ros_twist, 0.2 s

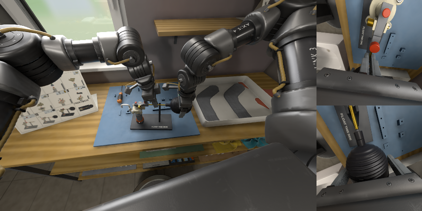R 429 -227 981, 17 -5 -98, 94 -28 17, 95. L 461 -105 1003, -7 -25 -97, 96 -29 0, 4. Base. Head -16 50. Camera 125 -21 1401, 62 -18 -76, -28 -96 0

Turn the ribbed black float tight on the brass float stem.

right_twist: {linear: {x: 0.000, y: 0.000, z: 0.000}, angular: {x: 0.00, y: 0.00, z: 0.00}}
right_gripper: {position: 0.091}
left_twist: {linear: {x: 0.000, y: 0.000, z: 0.000}, angular: {x: 0.00, y: 0.00, z: 0.00}}
left_gripper: {position: 0.000}
cmd_vel: {linear: {x: 0.000, y: 0.000}, angular: {z: 0.00}}
head: {pan: 0.00, tilt: 0.00}
